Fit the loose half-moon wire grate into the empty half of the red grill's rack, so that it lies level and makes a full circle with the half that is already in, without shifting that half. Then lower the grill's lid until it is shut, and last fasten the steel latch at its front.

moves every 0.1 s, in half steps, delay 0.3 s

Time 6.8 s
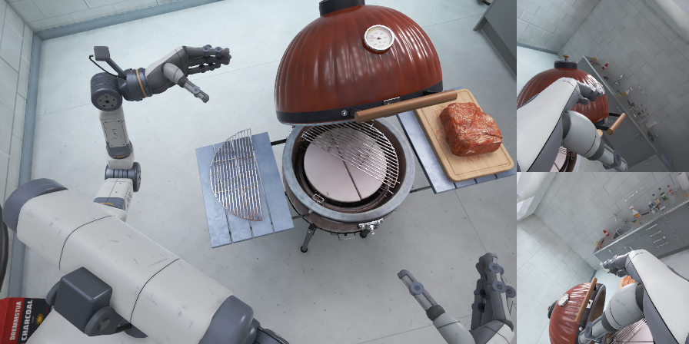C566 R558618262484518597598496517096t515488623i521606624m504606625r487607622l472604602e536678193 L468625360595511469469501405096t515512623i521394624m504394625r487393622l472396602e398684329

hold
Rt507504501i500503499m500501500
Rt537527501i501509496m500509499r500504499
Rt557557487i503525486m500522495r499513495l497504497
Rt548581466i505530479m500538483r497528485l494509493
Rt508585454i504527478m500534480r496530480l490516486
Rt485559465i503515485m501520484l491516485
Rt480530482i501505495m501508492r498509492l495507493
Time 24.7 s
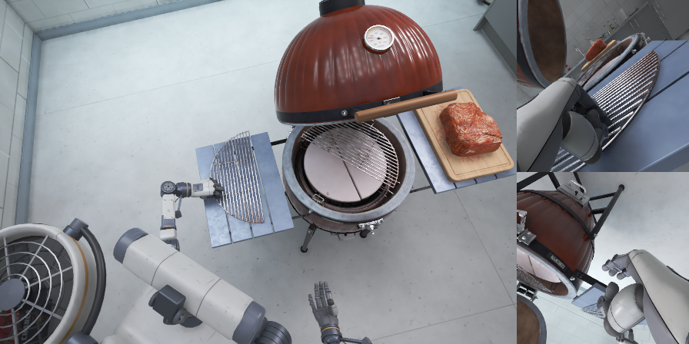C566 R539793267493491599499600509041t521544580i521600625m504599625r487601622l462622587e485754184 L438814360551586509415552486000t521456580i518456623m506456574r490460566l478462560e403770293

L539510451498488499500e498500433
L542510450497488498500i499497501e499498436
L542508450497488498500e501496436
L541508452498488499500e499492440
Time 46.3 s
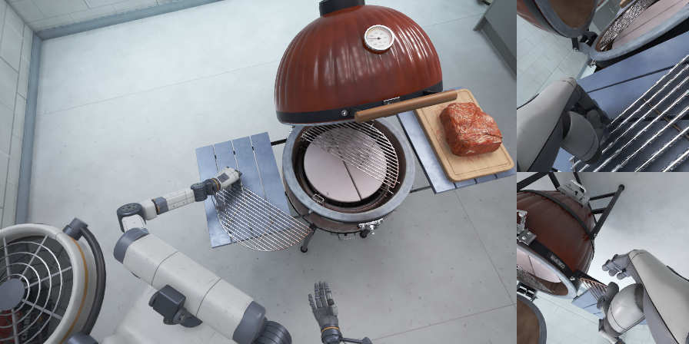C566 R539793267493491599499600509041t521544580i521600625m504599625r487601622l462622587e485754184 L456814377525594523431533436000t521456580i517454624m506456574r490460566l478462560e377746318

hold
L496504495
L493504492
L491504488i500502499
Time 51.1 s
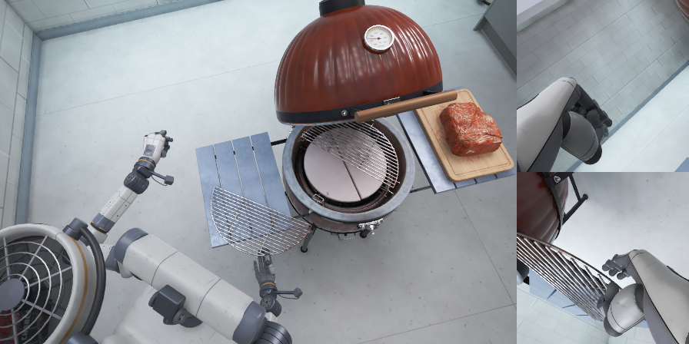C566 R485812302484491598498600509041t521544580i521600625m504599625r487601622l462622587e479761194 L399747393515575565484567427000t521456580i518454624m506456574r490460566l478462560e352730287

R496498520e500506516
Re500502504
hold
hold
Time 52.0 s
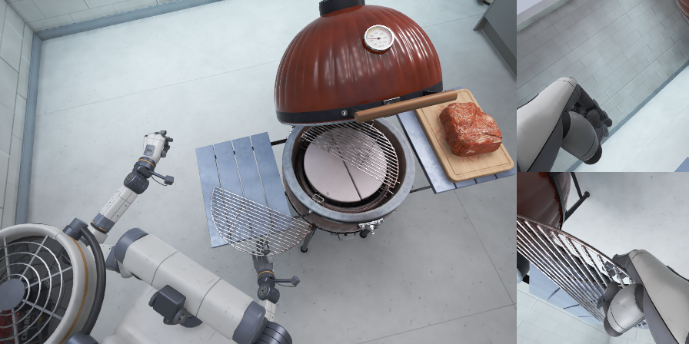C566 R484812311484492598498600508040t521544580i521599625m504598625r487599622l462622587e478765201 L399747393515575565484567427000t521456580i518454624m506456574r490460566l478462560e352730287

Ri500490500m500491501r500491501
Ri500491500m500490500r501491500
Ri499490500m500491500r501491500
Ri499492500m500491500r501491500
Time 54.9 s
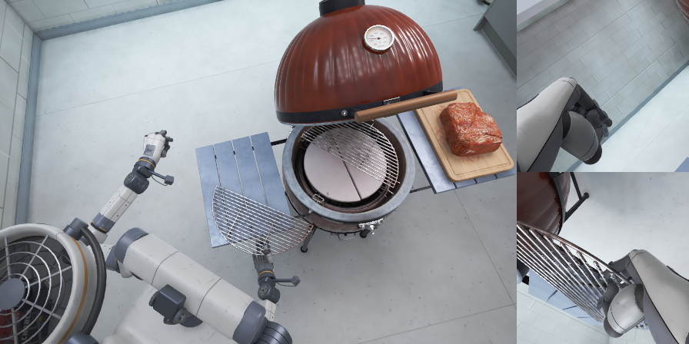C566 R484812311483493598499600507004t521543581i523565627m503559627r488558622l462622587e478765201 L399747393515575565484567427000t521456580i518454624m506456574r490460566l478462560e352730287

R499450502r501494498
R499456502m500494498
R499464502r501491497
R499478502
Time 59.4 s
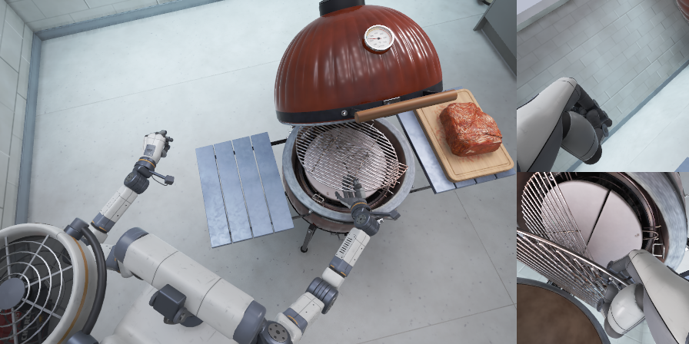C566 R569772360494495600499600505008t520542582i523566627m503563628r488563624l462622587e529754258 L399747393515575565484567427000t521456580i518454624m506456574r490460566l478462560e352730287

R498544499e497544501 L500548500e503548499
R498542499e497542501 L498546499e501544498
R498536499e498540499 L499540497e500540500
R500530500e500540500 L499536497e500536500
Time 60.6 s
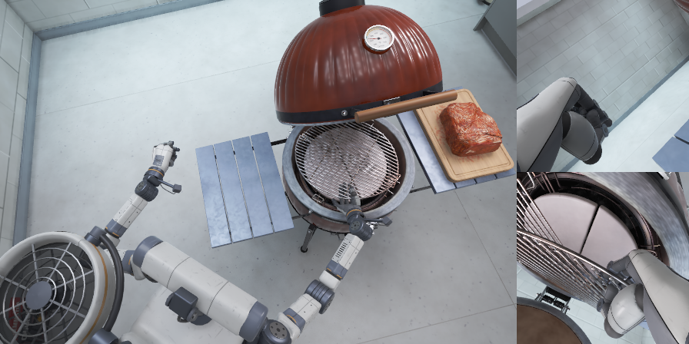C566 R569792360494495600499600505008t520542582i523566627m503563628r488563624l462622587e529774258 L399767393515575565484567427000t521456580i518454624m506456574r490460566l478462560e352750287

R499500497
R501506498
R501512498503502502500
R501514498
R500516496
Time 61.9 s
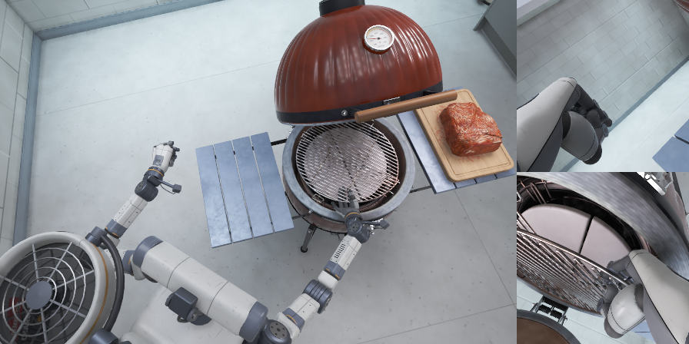C566 R570801359496498600499600502007t520542582i523566627m503562628r488562623l462622587e528775258 L399767393515575565484567427000t521456580i518454624m506456574r490460566l478462560e352750287

R498500499497504514500
R498498499498504515500
R498500499498504515500
R498500499499504513500
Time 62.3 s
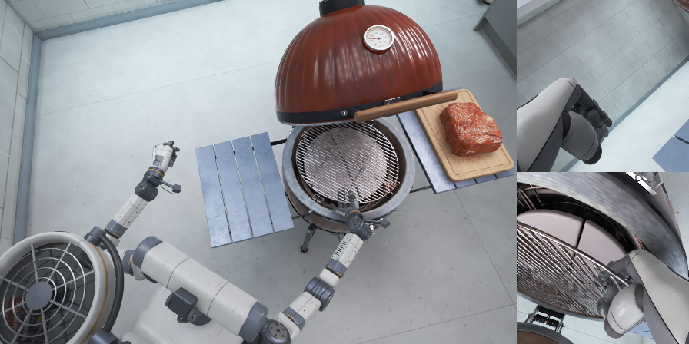C566 R570803359497505600492600494006t520542581i523566627m503561628r488560623l462622587e529772260 L399767393515575565484567427000t521456580i518454624m506456574r490460566l478462560e352750287

R497498501499504513500
R497498501501504514500
R497498501502504513500
R500498500501504510500
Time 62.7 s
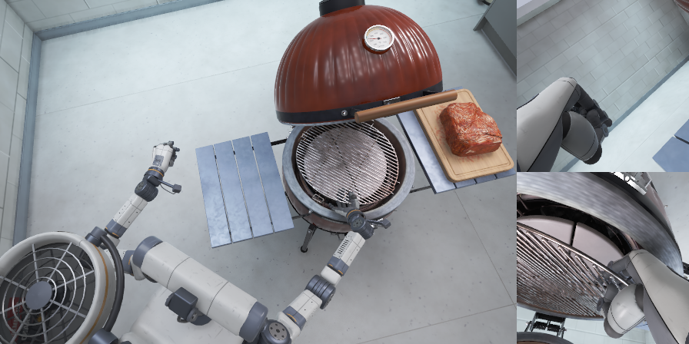C566 R570804358499509600482598491006t521542581i523566627m503561628r488561623l462622587e530771262 L399767393515575565484567427000t521456580i518454624m506456574r490460566l478462560e352750287

R501498498502502508500
hold
R499498497503502502500
hold
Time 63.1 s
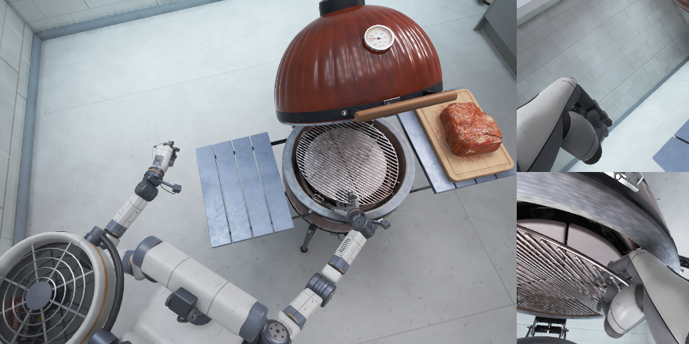C566 R569804358501511599473596490007t520542581i523566627m503562628r488561623l462622587e530769263 L399767393515575565484567427000t521456580i518454624m506456574r490460566l478462560e352750287

hold
hold
hold
hold
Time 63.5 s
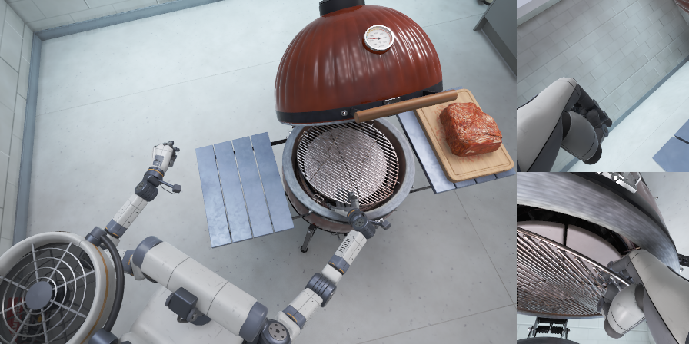C566 R570804358502511599472595490006t520542581i523565627m503562628r488562623l462622587e530770263 L399767393515575565484567427000t521456580i518454624m506456574r490460566l478462560e352750287

R500498500
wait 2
R497496501503498502500
R496496500
hold
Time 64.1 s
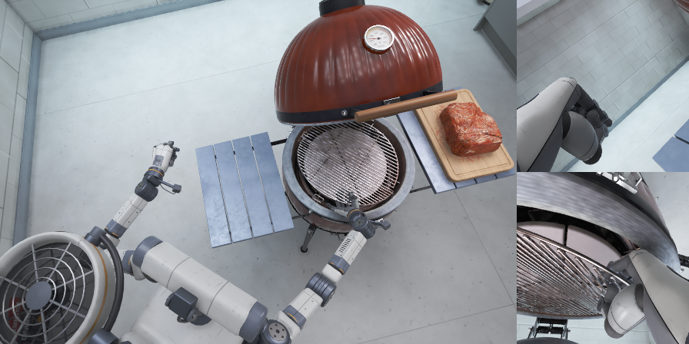C566 R570805358502511599472595490006t520542581i523565627m503562628r488562623l462622587e530769263 L399767393515575565484567427000t521456580i518454624m506456574r490460566l478462560e352750287

R496496500503498502500
hold
hold
hold
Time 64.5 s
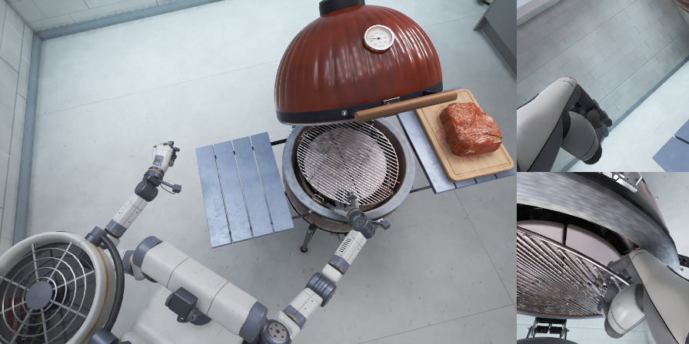C566 R569805358501511599472596490006t520542581i523565627m503562628r488562623l462622587e530769263 L399767393515575565484567427000t521456580i518454624m506456574r490460566l478462560e352750287

Rt500500501i500509501m500508500r501508500
Rt500501500i500513502m500510502r501513503
Rt500499500i501513501m500513503r501513502
R499502497497500501500t500500499i501513500m500514502r501513501
Ri502513499m499514501r501514500
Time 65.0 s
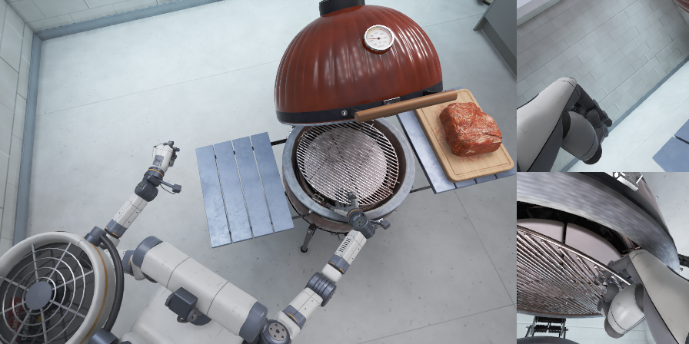C566 R569804359500510599472596490011t520542581i523570627m503567628r488566624l462622587e530769263 L399767393515575565484567427000t521456580i518454624m506456574r490460566l478462560e352750287

R498500499498500499500i502513499m499514500r500514499
Ri502513498m499514500r499514499
Ri502513497m499514499r498513498
R500498500i501513496m499514498r497513497
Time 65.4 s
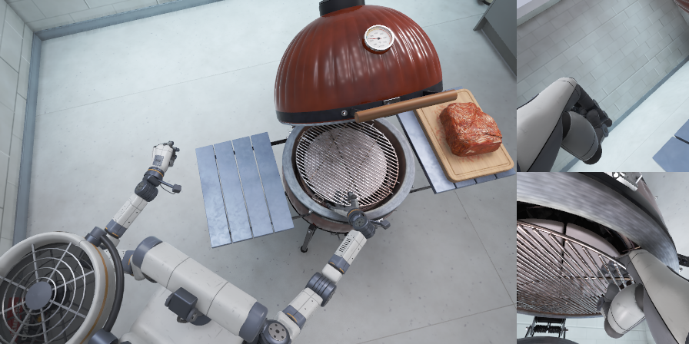C566 R569804358500511599472595490031t520542581i525589628m503587631r490588626l462622587e530769263 L399767393515575565484567427000t521456580i518454624m506456574r490460566l478462560e352750287

Ri501513495m499514497r497513496
Ri500512495m500513496r499513496
Ri499506497m500511496r501508497
Ri498497502r501505499
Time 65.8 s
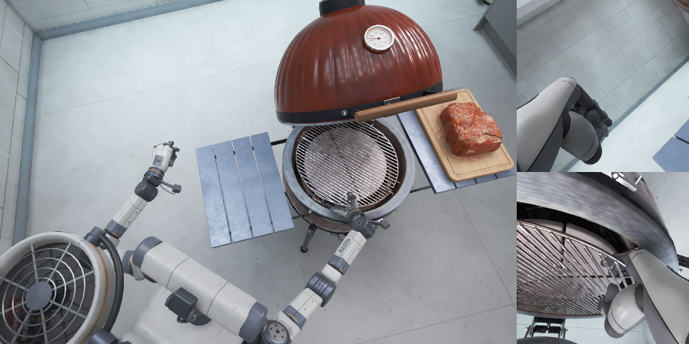C566 R569805358500511599472596490049t520542581i528608623m502605630r487605623l462622587e530770263 L399767393515575565484567427000t521456580i518454624m506456574r490460566l478462560e352750287

R498496499i499495503
R497492496497500498500i500495503r500501500l501500500
R497486494493500496500i501494502
R496482491492500493500i501493503
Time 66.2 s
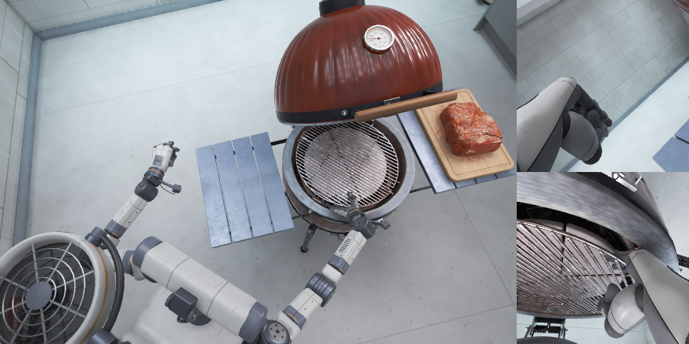C566 R569805358500511599472596490059t520542581i527615620m502618626r487616620l462622586e530769263 L399767393515575565484567427000t521456580i518454624m506456574r490460566l478462560e352750287

R495478488492500493500i501494502
R493476487492498493500i500495502
R493476487490498492500i499495502
R492482482489498491500i498495502
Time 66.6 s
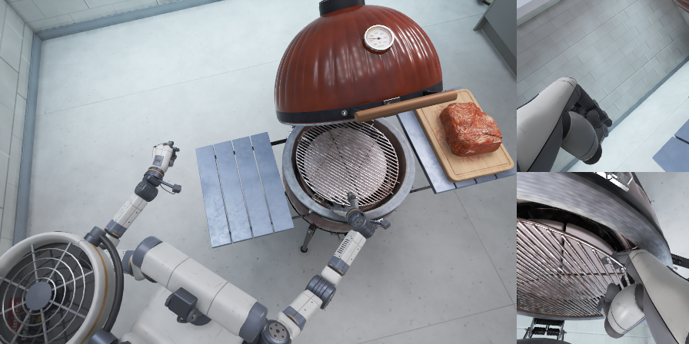C566 R568802357501514599476596486057t520542581i528610623m502619626r487617620l463622587e530771261 L399767393515575565484567427000t521456580i518454624m506456574r490460566l478462560e352750287

R489484478488498489500i497495502
R487486474484496487500i496495502
R485482473485496485500
R484482471484496484500i499498501
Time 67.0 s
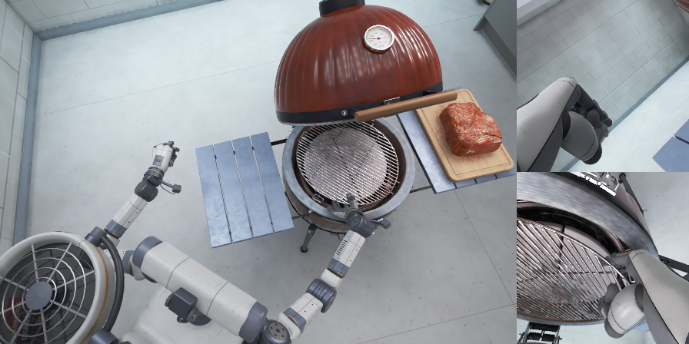C566 R566798353500521598481596479055t520542581i527607624m502619626r487617620l463622586e531772259 L399767393515575565484567427000t521456580i518454624m506456574r490460566l478462560e352750287

R486476467486498488500i503500500
R489470462492498493500i504506498
R492470461i500509496m501501499r500501499
R494470462i497508497m502501498r500501498e513502473
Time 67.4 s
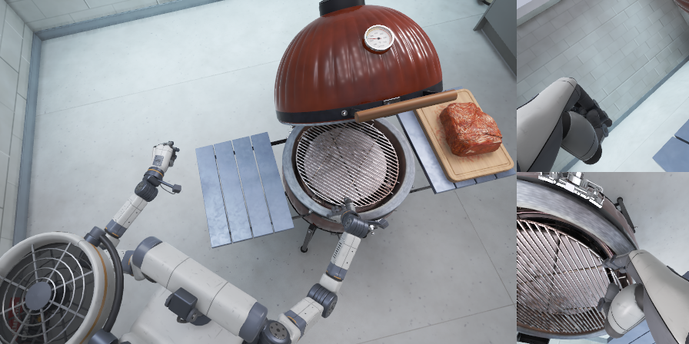C566 R563794347501532595493594468055t520542581i524606624m502619625r487617620l463622586e531774255 L399767393515575565484567427000t521456580i518454624m506456574r490460566l478462560e352750287

R493472467i496506497
R496472470
R498480478
R499492490i499500500m500501499
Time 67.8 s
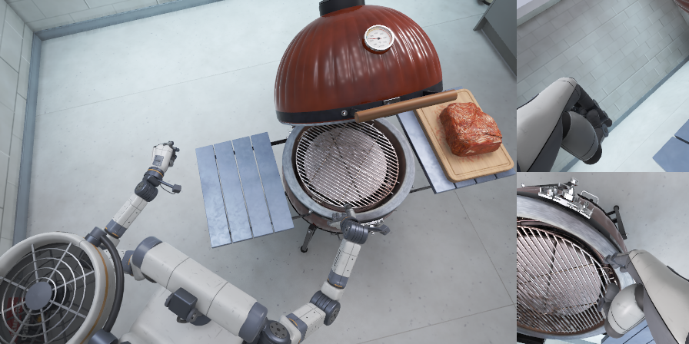C566 R561788338501534594495594466059t520542581i525614621m503619624r487617618l463622586e533775250 L399767393515575565484567427000t521456580i518454624m506456574r490460566l478462560e352750287

hold
R500500500
hold
Rt500500502
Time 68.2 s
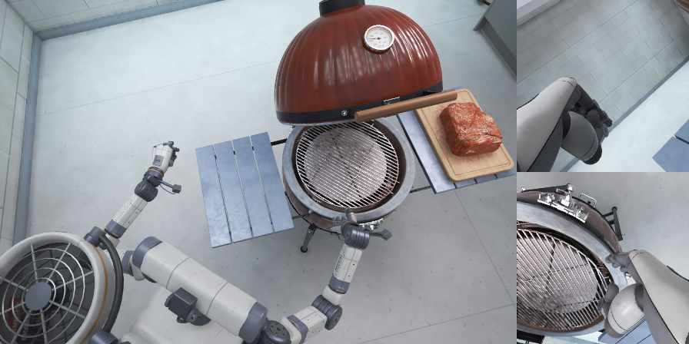C566 R560784335500534594494594466061t520542581i522616620m504620623r487618618l463622587e534775247 L399767393515575565484567427000t521456580i518454624m506456574r490460566l478462560e352750287

Rt499499516i500497502m501497501r500492503l500499501
Rt497483537i501494503m502493502r500458502l502484512
Rt496456539i501491504m502489502r502430478l511441514
Rt497451524m502490502r503438451l515422485
Rt498464505m501493501r503470450l512442460
Rt499484498l507478465
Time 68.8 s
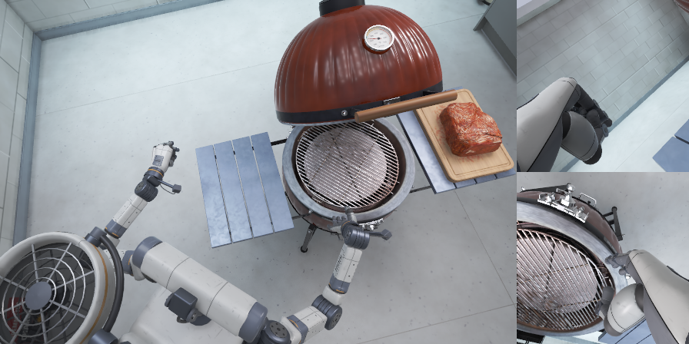C566 R560784335500534594494594466060t519540600i523612622m505617624r487601622l463617591e534775247 L399767393515575565484567427000t521456580i518454624m506456574r490460566l478462560e352750287

Rm500499500
Rr500500498l501500497
R509494500499498493500t500513501i500488501m500488500r500500499l500501496
R526482503498494478500
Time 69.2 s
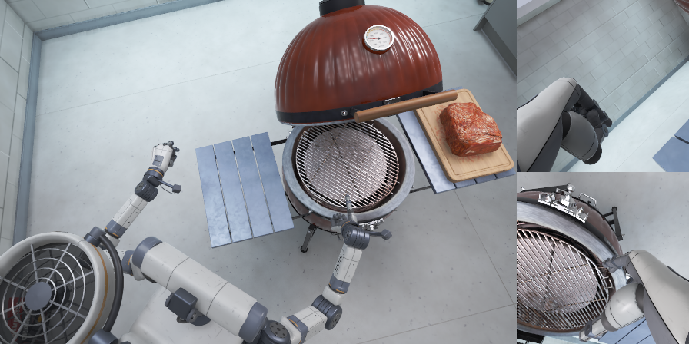C566 R560784335500534594494594466096t515490624i523607624m506606625r490540569l478539566e534775247 L399767393515575565484567427000t521456580i518454624m506456574r490460566l478462560e352750287

R544470506499490465500t500513501i501487500m500489500
R560460508498488453500i501495500m500490500l500500499
R566450509499486444500t500504499i500494500m500495500
R566440509500484443500t500502499i500496500m500495500
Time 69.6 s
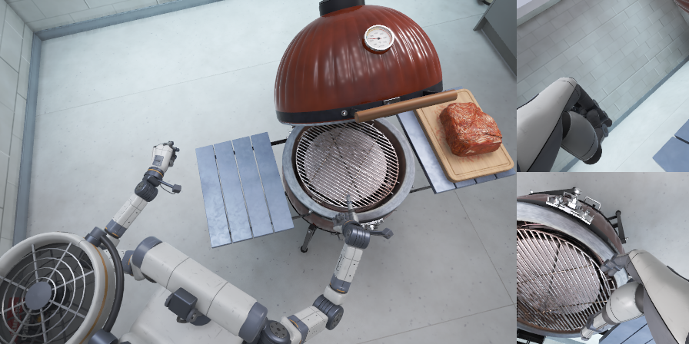C566 R564782335501535594506594465079t515501626i523595625m506595625r490540566l479539560e537772247 L399767393515575565484567427000t521456580i518454624m506456574r490460566l478462560e352750287

R563432510498482442500t500499500i500499500m500499500
R559428512499482440500t500506500i500497500m500495499r500500499l500500499
R556422515499484440500t500501500i500499500m500500499
R549416515501484441500t500506500i500496500m500498500e525464496
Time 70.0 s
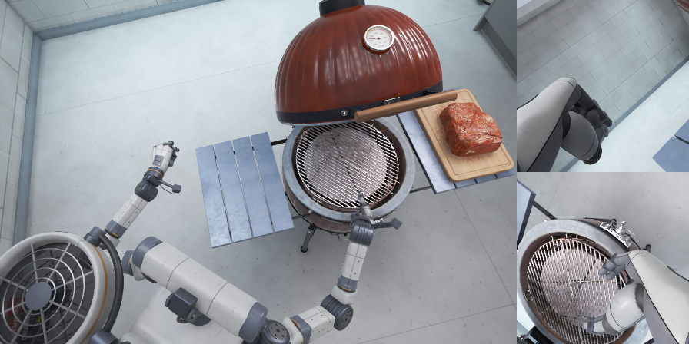C566 R576772337504534594541585467068t515506625i524588625m506589626r490540566l479539560e542767247 L399767393515575565484567427000t521456580i518454624m506456574r490460566l478462560e352750287

R542412514501484441500t500499499i500501500m500501500l501500500e525464496
R536410513498484442500t500499500i500501500r500500501e520468497
R528406516498484442500m500501500e518468501
R521402516501484441500e517468498
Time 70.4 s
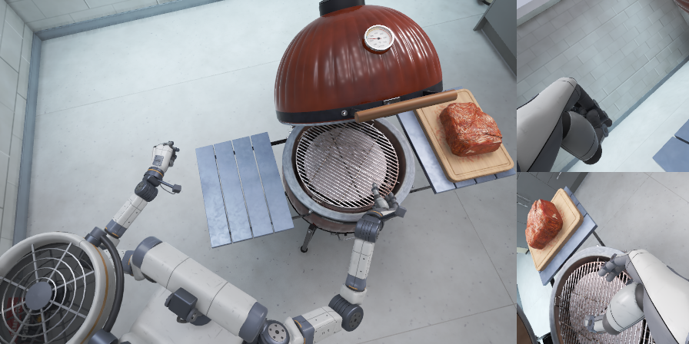C566 R589755340507533594578558474063t515508625i524586625m506586625r490540565l478539559e547760246 L399767393515575565484567427000t521456580i518454624m506456574r490460566l478462560e352750287

R515402515501482441500
R506402515500482443500
R498404512500484443500
R490402513499484440500
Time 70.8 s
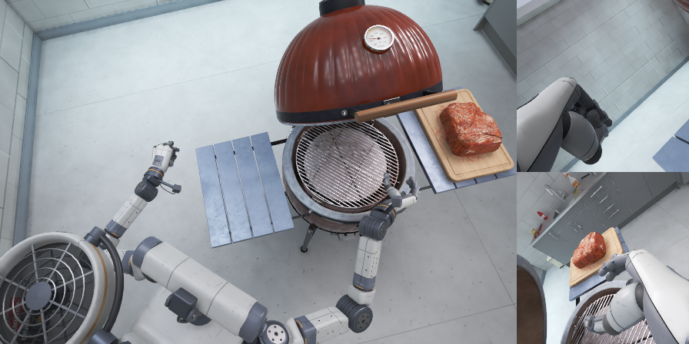C566 R595734343509530595597517485064t515507625i524587625m506586625r490540566l479539559e552753246 L399767393515575565484567427000t521456580i518454624m506456574r490460566l478462560e352750287

R484406512499484440500e513464493
R478408511501482441500
R470414509500482443500
R464416507498484442500
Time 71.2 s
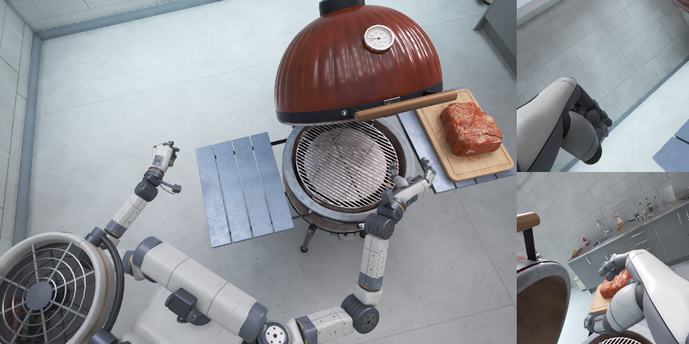C566 R595713346509527596596473498064t515507625i524587625m506587625r490540566l479539559e554746246 L399767393515575565484567427000t521456580i518454624m506456574r490460566l478462560e352750287

R458422506498484442500
R454426504501482441500
R451432502501482441500
R445438499498482442500
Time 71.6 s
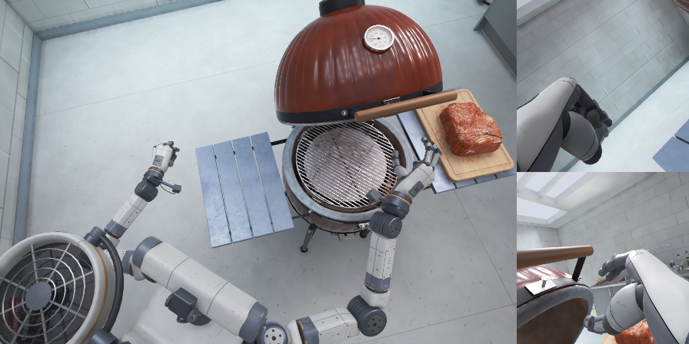C566 R589694349508524597575434510064t515507625i524587625m506587625r490540566l479539559e557738245 L399767393515575565484567427000t521456580i518454624m506456574r490460566l478462560e352750287

R444448499499484444500
R447456496500486447500
R456466496499486456500
R469476494499490470500
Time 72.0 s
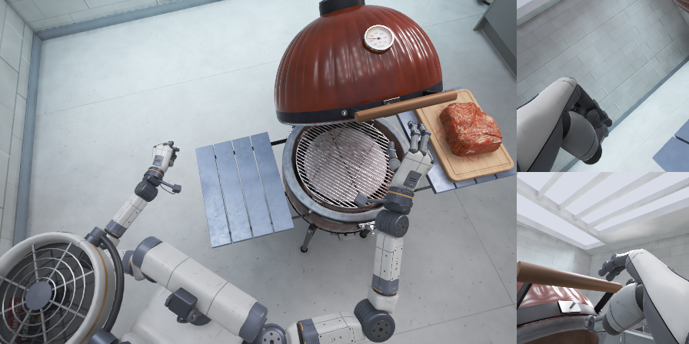C566 R576677349505521598532407519064t515507625i524587625m506587625r490540566l479539559e559723241 L399767393515575565484567427000t521456580i518454624m506456574r490460566l478462560e352750287

R481488497499494481500
R490496501
hold
R499500502500500500500
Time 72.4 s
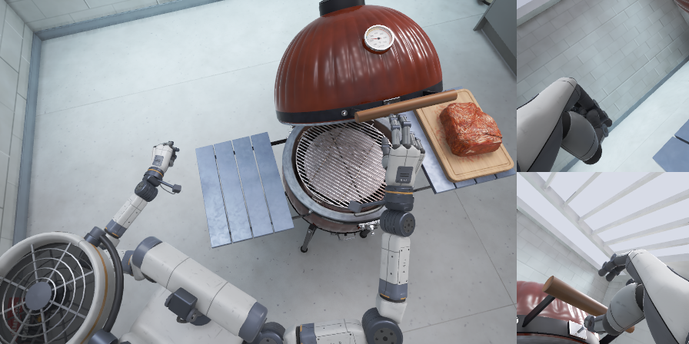C566 R568671348504520598505402520064t515507625i524587625m506587625r490540566l479539559e559713237 L399767393515575565484567427000t521456580i518454624m506456574r490460566l478462560e352750287

R500500500
R500504512t500504500i500495500m500495500
R501510535
R502516554t500504500i500495500m500495500
